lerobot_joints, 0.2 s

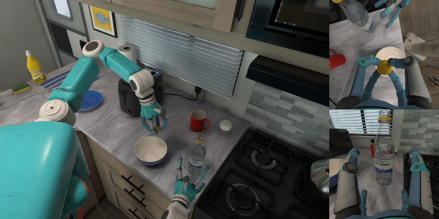R joints 34 -1 -32 86 -130 31 -75, 516 138 92, 48 87 -11, 59 -41 -70, 126, tips 0 -73 123, 73 0 123, 0 73 123, -73 0 123. L joints 93 90 -76 127 105 -70 134, 393 280 203, 23 -21 -95, -24 -96 15, 24, tips 0 19 120, 18 0 120, 0 -18 120, -19 0 120. Torso joints 482. Camera 348 -320 819, 9 76 -65, 99 -11 1
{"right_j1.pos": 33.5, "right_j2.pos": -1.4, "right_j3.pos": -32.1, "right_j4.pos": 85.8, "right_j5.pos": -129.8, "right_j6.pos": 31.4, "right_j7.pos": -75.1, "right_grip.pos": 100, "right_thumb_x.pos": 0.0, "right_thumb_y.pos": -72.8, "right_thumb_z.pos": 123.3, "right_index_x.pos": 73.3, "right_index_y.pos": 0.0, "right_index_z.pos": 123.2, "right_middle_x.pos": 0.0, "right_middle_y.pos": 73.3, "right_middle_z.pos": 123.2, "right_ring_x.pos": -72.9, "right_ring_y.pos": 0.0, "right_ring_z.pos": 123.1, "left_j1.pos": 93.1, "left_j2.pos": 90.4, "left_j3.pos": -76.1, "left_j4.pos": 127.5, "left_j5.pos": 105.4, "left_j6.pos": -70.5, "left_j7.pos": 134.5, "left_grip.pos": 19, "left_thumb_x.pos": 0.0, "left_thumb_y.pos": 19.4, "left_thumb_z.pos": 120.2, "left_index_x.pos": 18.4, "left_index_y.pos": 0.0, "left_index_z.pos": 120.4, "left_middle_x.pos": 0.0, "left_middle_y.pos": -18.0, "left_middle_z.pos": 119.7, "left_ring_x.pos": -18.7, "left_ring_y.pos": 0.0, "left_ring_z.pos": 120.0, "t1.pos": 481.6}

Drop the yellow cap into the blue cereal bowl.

{"right_j1.pos": 27.9, "right_j2.pos": 3.8, "right_j3.pos": -31.1, "right_j4.pos": 97.6, "right_j5.pos": -130.6, "right_j6.pos": 36.2, "right_j7.pos": -72.0, "right_grip.pos": 100, "right_thumb_x.pos": 0.0, "right_thumb_y.pos": -73.1, "right_thumb_z.pos": 123.3, "right_index_x.pos": 72.9, "right_index_y.pos": 0.0, "right_index_z.pos": 123.4, "right_middle_x.pos": 0.0, "right_middle_y.pos": 73.1, "right_middle_z.pos": 123.3, "right_ring_x.pos": -72.5, "right_ring_y.pos": 0.0, "right_ring_z.pos": 123.3, "left_j1.pos": 87.4, "left_j2.pos": 95.9, "left_j3.pos": -76.9, "left_j4.pos": 133.6, "left_j5.pos": 100.8, "left_j6.pos": -62.2, "left_j7.pos": 127.6, "left_grip.pos": 7, "left_thumb_x.pos": 0.0, "left_thumb_y.pos": -9.7, "left_thumb_z.pos": 98.7, "left_index_x.pos": -21.5, "left_index_y.pos": 0.0, "left_index_z.pos": 82.8, "left_middle_x.pos": 0.0, "left_middle_y.pos": 20.4, "left_middle_z.pos": 85.1, "left_ring_x.pos": 21.1, "left_ring_y.pos": 0.0, "left_ring_z.pos": 83.5, "t1.pos": 481.6}
